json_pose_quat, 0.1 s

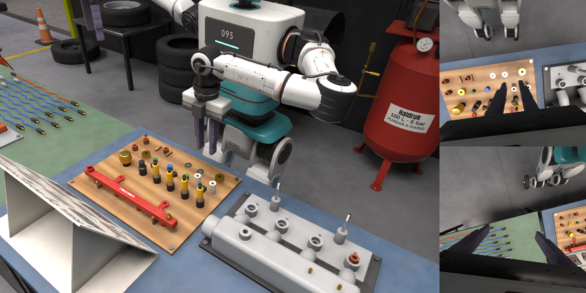R 350 -460 308, 0 0 -100, 26 97 0, 128. L 384 143 120, -1 0 -100, -14 99 1, 34. Base. Camera 897 636 651, -61 -53 -60, -67 74 4
{"right": {"position": [0.350, -0.460, 0.308], "rotation": [0.001, 0.131, 0.991, 0.001], "gripper": 0.128}, "left": {"position": [0.384, 0.143, 0.120], "rotation": [0.004, 0.071, -0.997, -0.003], "gripper": 0.034}, "base": [0.000, 0.000, 0.000]}

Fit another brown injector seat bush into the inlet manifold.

{"right": {"position": [0.350, -0.460, 0.307], "rotation": [0.001, 0.131, 0.991, 0.002]}, "left": {"position": [0.386, 0.088, 0.114], "rotation": [0.003, 0.070, -0.998, 0.001]}}
